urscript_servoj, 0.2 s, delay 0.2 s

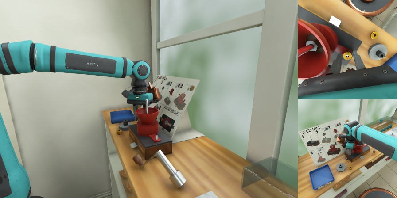R joints -4 -10 109 0 81 -37, 546 37 87, 0 0 -100, -67 74 0, 35. Camera 328 -615 334, 36 91 -22, 93 -38 -3
servoj([-0.0783, -0.1827, 1.9103, -0.0035, 1.4142, -0.6536])
rq_move(175)

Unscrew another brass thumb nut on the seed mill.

servoj([-0.0748, -0.1818, 1.9095, 0.0028, 1.4172, 0.0745])
rq_move(176)
